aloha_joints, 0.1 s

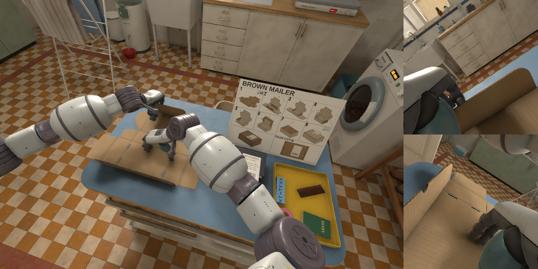R joints 82 35 -68 95 82 -60 -32, 696 3 22, 0 1 -100, 15 99 1, 96, tips 21 0 153, 30 116 155, 6 116 154. L joints 80 29 -60 84 23 -64 50, 913 97 47, 18 0 -98, -98 3 -18, 30, tips 24 -24 133, 24 -95 136, 9 -54 91. Torso joints 449. Base. Camera 309 -257 730, 60 12 -79, 26 -97 5
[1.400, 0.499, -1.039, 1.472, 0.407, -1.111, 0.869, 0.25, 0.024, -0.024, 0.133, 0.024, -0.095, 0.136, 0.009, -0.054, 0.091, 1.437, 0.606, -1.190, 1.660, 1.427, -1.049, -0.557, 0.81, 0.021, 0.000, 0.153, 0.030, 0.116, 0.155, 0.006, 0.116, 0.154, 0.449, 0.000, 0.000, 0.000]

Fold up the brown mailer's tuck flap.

[1.413, 0.507, -1.053, 1.479, 0.473, -1.158, 0.854, 0.21, 0.024, -0.024, 0.133, 0.025, -0.084, 0.132, 0.009, -0.054, 0.093, 1.427, 0.600, -1.203, 1.636, 1.414, -1.046, -0.553, 0.68, 0.023, 0.009, 0.154, 0.030, 0.116, 0.155, 0.004, 0.107, 0.156, 0.448, 0.000, 0.000, 0.000]
